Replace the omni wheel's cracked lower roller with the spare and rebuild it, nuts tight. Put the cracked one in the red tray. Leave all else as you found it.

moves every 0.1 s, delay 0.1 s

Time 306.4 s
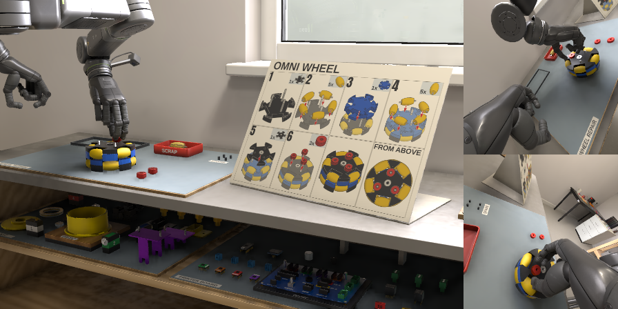C513 R427571614500600500558500418030t515524624i524570625m506570625r490540566l478539560e445498571 L370559630500600500415500448014t517473606i517433608m506456574r490460566l479461560e272525620

R501499499500445500500
R500499498500444500500
R500499498500445500500
R500500498500444500500e526488480
R500500498500445500500
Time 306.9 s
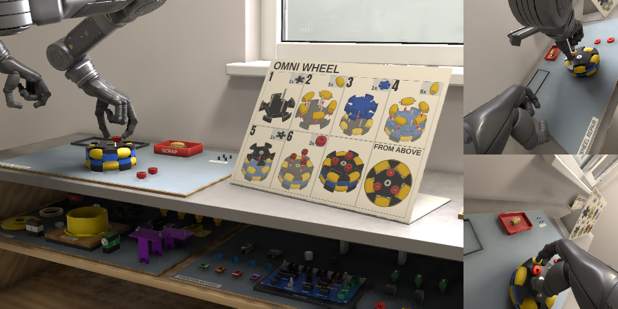C513 R428571614500600500600500507030t515524624i524570625m506570625r490540566l478539560e452488566 L370559630500600499415500448014t517473606i517433608m506456574r490460566l479461560e272525620

R501500498501444500500
R501500499501444500500
R501500499500445501500
R501500499500449501500e528496465
R501500499500454501500e526504466
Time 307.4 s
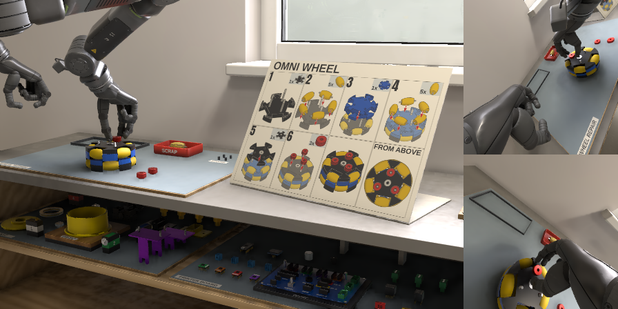C513 R428572614500600499546500589030t515524624i524570625m506570625r490540566l478539560e467482551 L370559630500600499415500448014t517473606i517433608m506456574r490460566l479461560e272525620

R501500500501463500500e522511471
R502499501501472501500e515512479
R502500500500485501500
hold
hold
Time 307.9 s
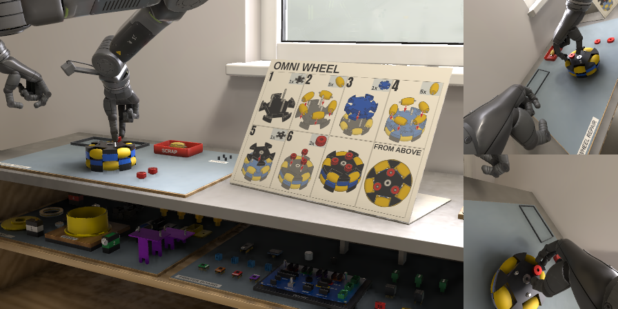C513 R428572614500600500496500600030t515524624i524570625m506570625r490540566l478539560e476485539 L371559630500600500415500448014t517473606i517433608m506456574r490460566l479461560e272525620

hold
hold
hold
R501501500
hold
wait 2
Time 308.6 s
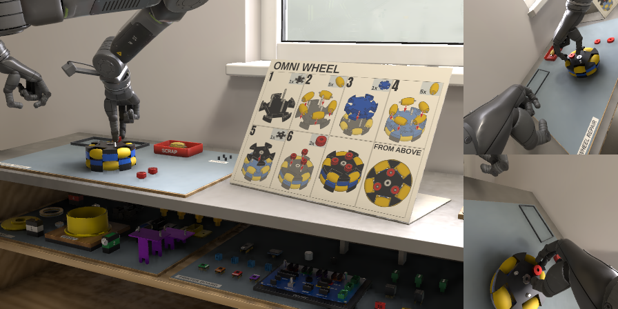C513 R428573614500600500497500600030t515524624i524570625m506570625r490540566l478539560e476485539 L370559629500600500415500448014t517473606i517433608m506456574r490460566l479461560e272525620

Rt500505500i500495500m500495500
hold
R500499499500501500500i499494500m500495500
Rt500504500i499495500m500495500
R499498498500502500500t500504500i500496500
R499498498501503500500t499500500i500499500m500500499
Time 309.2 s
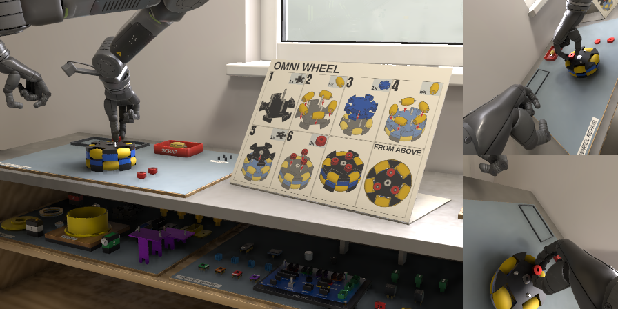C513 R428573614500600500498500600019t515529624i523563626m506563625r490540566l478539560e476485539 L370559629500600500415500448014t517473606i517433608m506456574r490460566l479461560e272525620

R500499499501503500500t500504499i500498499m500499499r500500499l500500499
R500499499500505500500t501508497i499496498m500497498r500500497l501500497
R499498499500513500500t501505499i499497499m500498500
R499498499500522500500t500505499i499496499m500498500r500500497l501501497
R500499499500533500500t501506499m500497499r500500497
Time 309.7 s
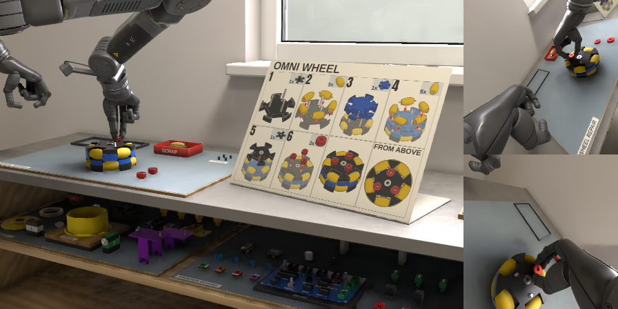C513 R428572614500600500509500600015t515531624i524562625m506562624r490540564l479539557e476487540 L370559629500600500415500448014t517473606i517433608m506456574r490460566l479461560e272525620

R500499499500542500500t501507498i500495499m500496499l500500498
R499499499500549499500t502508498r500500497l500500498
R500499499500553499500t502509497i499494498m500495498l500501498
R500499499500556500500t502511497r500501497l500501498e469513535
R500499500500557500500t502512497i498493498m499494498l500501498
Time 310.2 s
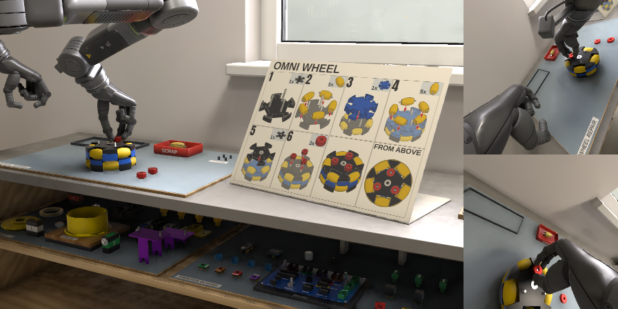C513 R428572614500600500576500565014t514532624i524561625m507561625r490540560l478540554e467494553 L370559630500600500415500448014t517473606i517433608m506456574r490460566l479461560e272525620

R500498500499557500500m499495498r500501498l500501498
R500499499499557500500t503512496i499494498r500501498e470513524
R500499499499556500500e470499522
R500499499500556500500e472491520
R500498499500556499500t503511497r500501499e476493515
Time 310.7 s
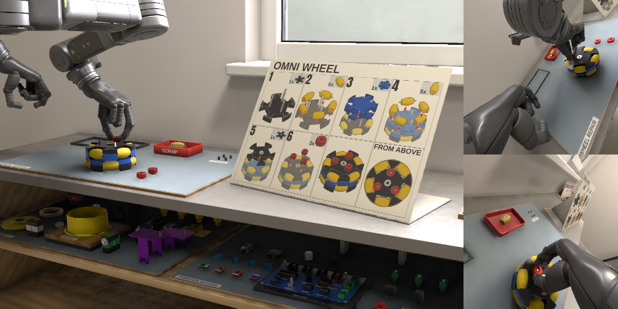C513 R428572614500600500594500467013t514532624i524560625m506560624r490542557l478542551e452500566 L370559630500600500415500448014t517473606i517433608m506456574r490460566l479461560e272525620

R501498499500556500500e483502510
R501498500500556500500
R501498499501556500500
R501498499501557500500
R501498499501556500500
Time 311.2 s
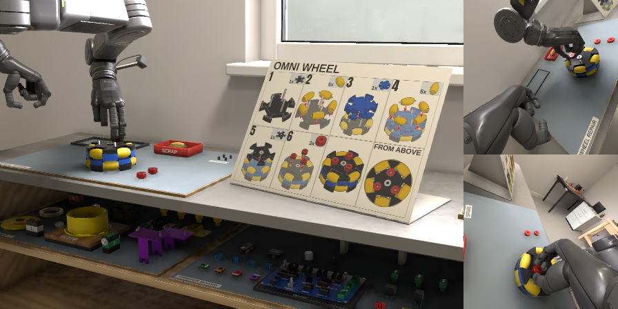C513 R428572614501600500521500402013t515532624i524561625m506560624r490543556l478542551e444502571 L370559630500600500415500448014t517473606i517433608m506456574r490460566l479461560e272525620

R501499498500556500500
R501498498500556501500
R501498498501557501500
R501498498501557500500
R501498498501555500500
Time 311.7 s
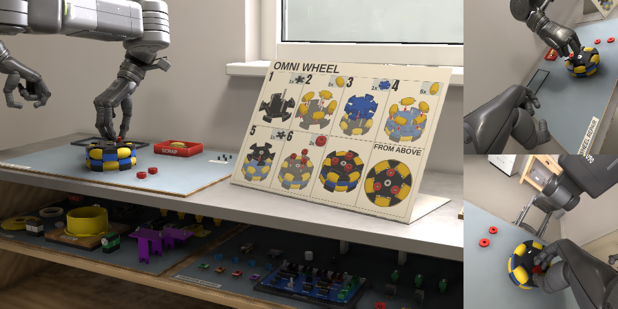C513 R428572614500600500426500432013t515532624i524561625m506560624r490543556l478542551e457507561 L370559630500600499415500448014t517473606i517433608m506456574r490460566l479461560e272525620

R501499498501556500500
R500498498501556500500
R500498498501556500500
R500498498501552500500
R499498498502547500500e515474477
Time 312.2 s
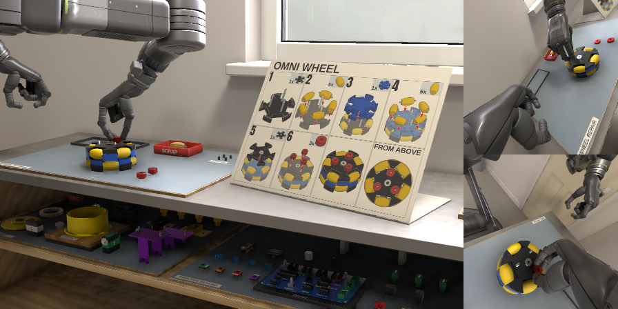C513 R428573614501600499404501527013t515532624i524561625m506560624r490543556l478542551e476505540 L370559629500600499415500448014t517473606i517433608m506456574r490460566l479461560e272525620

R499498499502537500500
R498498499501527501500e502472497
R498498499501515501500
Rt502507498i498495498m500497498
R499498499500501500500
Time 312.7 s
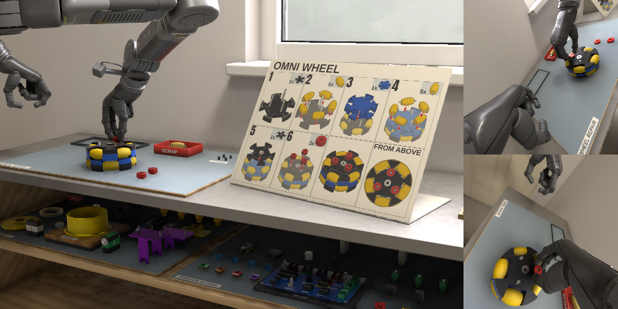C513 R428572614500600500436500577013t515532624i524560625m506560624r490543556l478542551e479493535 L371559630500600500415500448014t517473606i517433608m506456574r490460566l479461560e272525620

hold
Ri499495499
hold
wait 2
R499497498
hold
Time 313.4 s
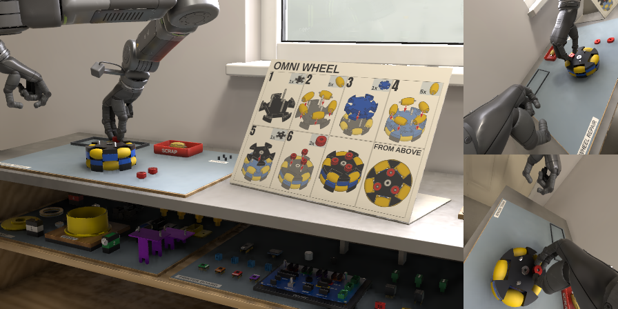C513 R428572614500600500437500578014t515532624i523561625m506560624r490543556l478542551e479493535 L371559629500600500415500448014t517473606i517433608m506456574r490460566l479461560e272525620

hold
hold
Rt501504499i500497499m500498499
R499498499500499500500t499500500i500499500m500499500
R499497499500498500500t500499500i500501500m500501500
R499497499500497500500t500499500i500502500m500502500
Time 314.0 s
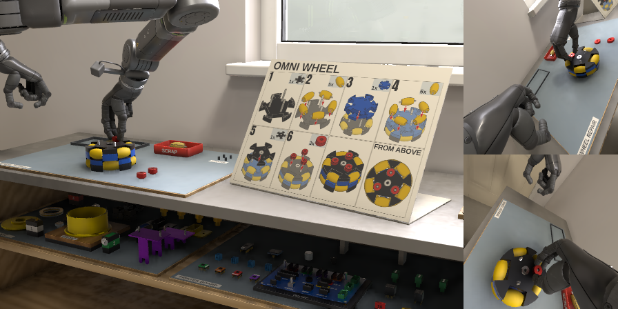C513 R428572614500600500436500577015t514531624i524561626m506561624r490543556l478542551e480493534 L371559630500600500415500448014t517473606i517433608m506456574r490460566l479461560e272525620

R500497499500496500500t501498500i500503500m500502500
R501498499500493500500t500497500i500503500m500503500
R501498499500486499500t500495500i500507500m500506500r500500503l500499501
R501499499500478499500t500495500r500499504l501498505
R500498499500467500500m501504501r500497504l500499504
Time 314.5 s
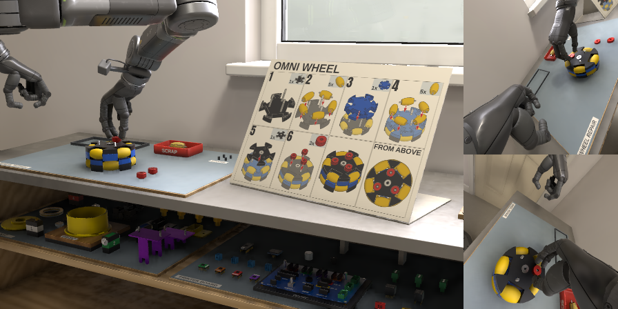C513 R428571614501600500424501565025t514526624i524567626m506567624r490542557l478541552e480495535 L370559629500600500415500448014t517473606i517433608m506456574r490460566l479461560e272525620

R500498499500458500500r500498505l500499503
R500498500500451500500r500500504l500500502
R499498500500447500500m500501500r500500504
R499498500500443500500l501500502
R499499500500443500500r500500502
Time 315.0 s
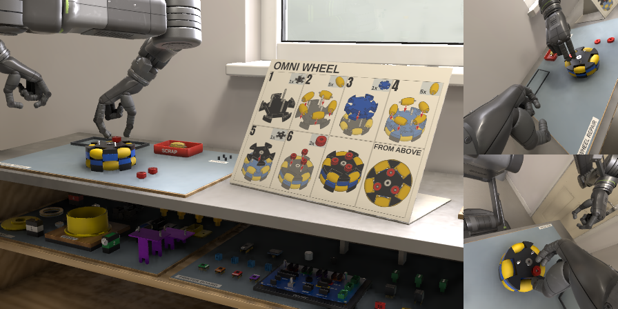C513 R428571614500600500401500488031t514524624i524570626m506570625r490540564l478540557e472505546 L371559630500600500415500448014t517473606i517433608m506456574r490460566l479461560e272525620

R499499500500444500500l500500502
R500499499500443499500
R501499499500443498500
R501499499500444498500l501499501
R500499499500444498500
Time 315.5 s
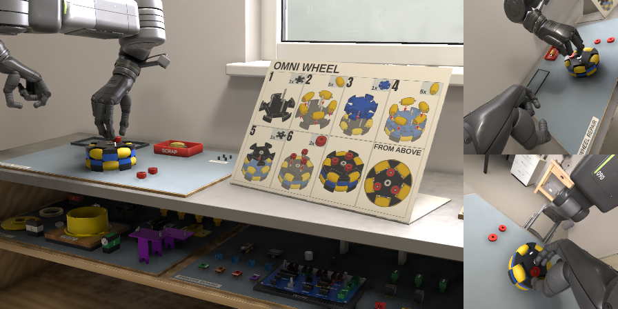C513 R427571614499600500460500408031t514524624i524570626m506570625r490540566l478540559e452505565 L370559630500600500415500448014t517473606i517433608m506456574r490460566l479461560e272525620

R501499499501444498500
R501499500501443499500
R501499499500443499500
R500498499500443499500e502479500
R501499499500443499500
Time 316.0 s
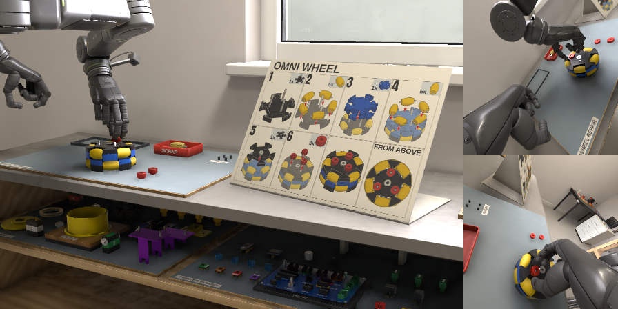C513 R427571614500600500557500418031t514524624i524570626m506570625r490540566l479539560e445499570 L370559630500600499415500448014t517473606i517433608m506456574r490460566l479461560e272525620

R501499499500444499500
R500499498500445500500
R500499498500445500500
R500500498500445500500e524487481
R501500498500444500500e530493475
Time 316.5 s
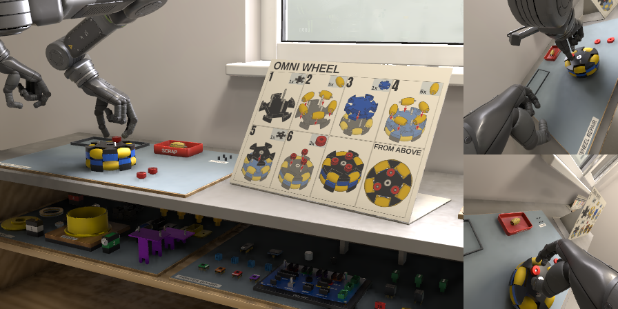C513 R427571614500600500600500508031t514524624i524570626m506570625r490540566l479539560e452488566 L370559630500600499415500448014t517473606i517433608m506456574r490460566l479461560e272525620

R501500498500445501500
R501501498500445501500
R501500499501445500500
R501500499501449500500
R501499500500454501500e523500468
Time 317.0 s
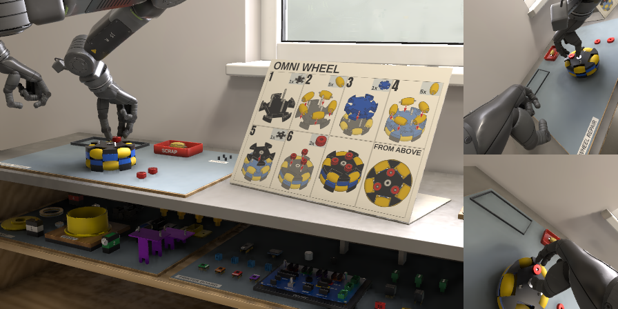C513 R427571614501600500546500589031t514524624i524570626m506570625r490540566l479539560e468483551 L370559630500600499415500448014t517473606i517433608m506456574r490460566l479461560e272525620

R501499500500464501500e518507475
R502500500501475501500e513510482
R501501500501486501500
R501498501500494501500
R500499500500498500500
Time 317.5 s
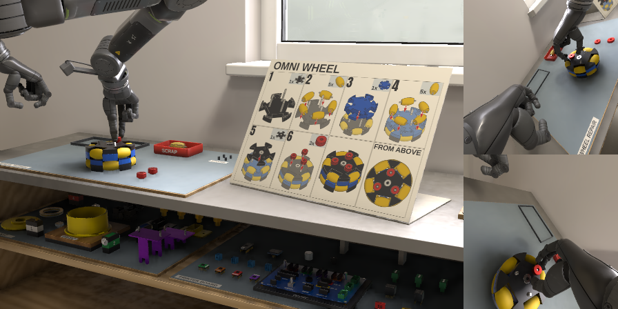C513 R428572614500600500498500600031t514524624i524570626m506570625r490540566l479539560e476485540 L371559630500600500415500448014t517473606i517433608m506456574r490460566l479461560e272525620

hold
hold
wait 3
R501500499
hold
hold
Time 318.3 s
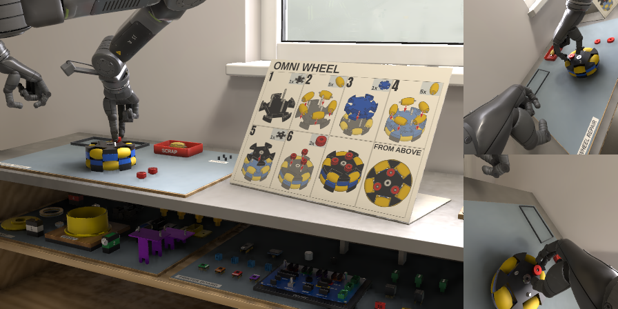C513 R428572614500600500497500600031t514524624i524570626m506570625r490540566l479539560e476484540 L370559630500600500415500448014t517473606i517433608m506456574r490460566l479461560e272525620

hold
Rt501504500i500494500m500495500
R500499499500501500500
Ri500494500m500495500
R500500499500501500500t500503500i500495500m500495500
R500500499500502500500t500503500m500496500
R500499499500502500500t500503500i500498499
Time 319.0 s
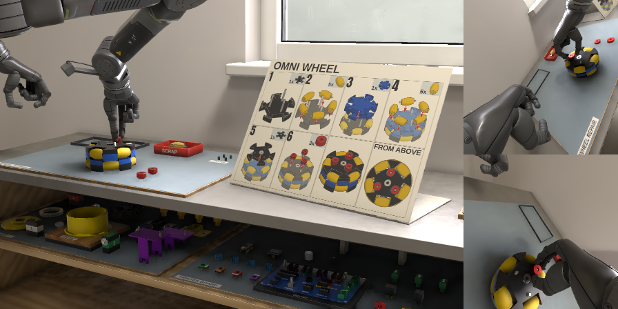C513 R428572614500600500498500600020t515528624i524563626m506564625r490540566l479539560e476485540 L370559629500600500415500448014t517473606i517433608m506456574r490460566l479461560e272525620

R500499499500503500500t500503500i500499499
R500499498500506500500i499496499m500498499
R500499498500513500500t500506498i499494499m500496498r500500498l500500498
R500499498500522500500t501508497i499492498m500495498r500500497
R499500499500532500500t501508498i499492498m500494498l501500497
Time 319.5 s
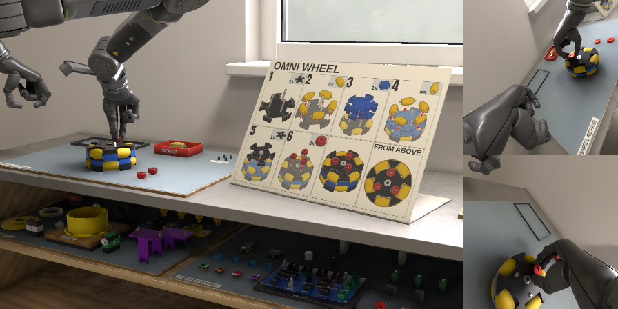C513 R428572614500600500509500600015t515531624i524562626m506561625r490540565l479539559e476486541 L370559630500600500415500448014t517473606i517433608m506456574r490460566l479461560e272525620

R499499499500541500500t502508498i498492498r500500497
R499499498500549500500t502510497i498492498m499494498r500500497l501501497
R499500498500554499500t503512497
R499500499500556499500i498491497r500500497l500500498
R499499499500556500500l500500498
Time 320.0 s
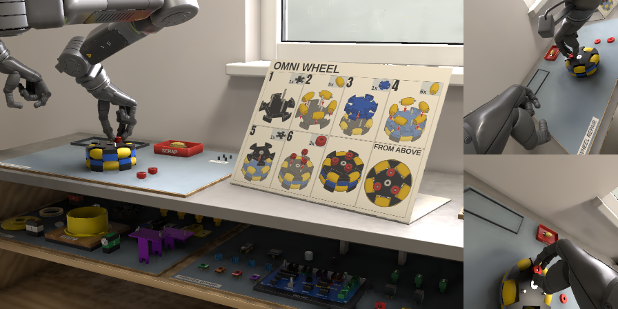C513 R428572614500600500577500564013t514532624i524560626m506560625r491540561l480540555e467494553 L370559630500600500415500448014t517473606i517433608m506456574r490460566l479461560e272525620

R499499499500556500500t503511497i498492497r499501497l500500498
R499500499499556500500t503509497i499493497m500496498l500501498e469510524
R500500499499557500500t502507498i499494498m500497499e468497523
R500499499500556500500r500501499l500501499e471490520
R500499500500556500500t502511497i498492498m500496499l500501499e477497514
